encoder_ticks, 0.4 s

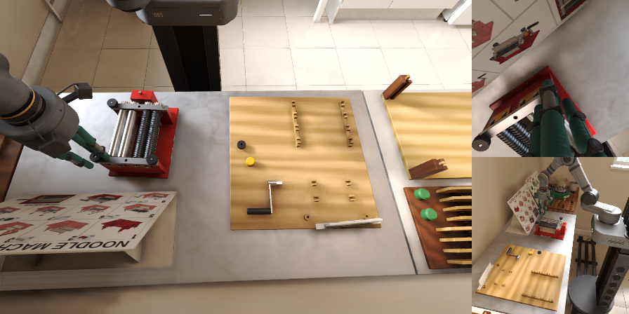R joints 24 -8 32 108 -12 46 -33, 546 -167 119, 0 0 -100, 8 -100 0, 33. Torso joints 768. Base. Camera 764 162 632, -37 3 -93, 3 100 2
2325,1962,2410,3282,1914,2572,1670,33,768,0,0,2048

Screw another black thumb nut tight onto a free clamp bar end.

2399,1859,2417,3269,1916,2580,1109,33,768,0,0,2048
